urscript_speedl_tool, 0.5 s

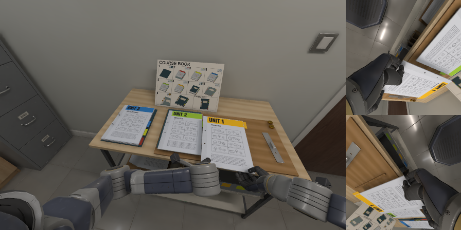R 289 510 278, -16 27 95, 5 96 -26, 0, tips 22 67 104, 21 76 127, 3 75 128, -12 78 122, -28 80 109. L 150 509 306, 49 26 83, 14 -96 23, 0, tips 22 -67 104, 21 -76 126, 5 -76 127, -13 -78 122, -28 -80 109. Base. Camera 595, 0 66 75, 100 0 0

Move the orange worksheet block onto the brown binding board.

speedl(in_tool([-0.001, -0.001, 0.000, 0.00, 0.00, 0.00]), a=5) # right
rq_move(254) # right
set_thumb([0.000, 0.000, 0.000]) # right
set_index([0.000, 0.000, 0.000]) # right
set_middle([0.000, 0.000, 0.000]) # right
set_ring([0.000, 0.000, 0.000]) # right
set_little([0.000, 0.000, 0.000]) # right
speedl(in_tool([0.002, 0.000, -0.001, 0.00, 0.00, 0.00]), a=5) # left
rq_move(255) # left
set_thumb([0.000, 0.000, 0.000]) # left
set_index([0.000, 0.000, 0.000]) # left
set_middle([0.000, 0.000, 0.000]) # left
set_ring([0.000, 0.000, 0.000]) # left
set_little([0.000, 0.000, 0.000]) # left
set_base([-0.002, -0.091, 0.000])
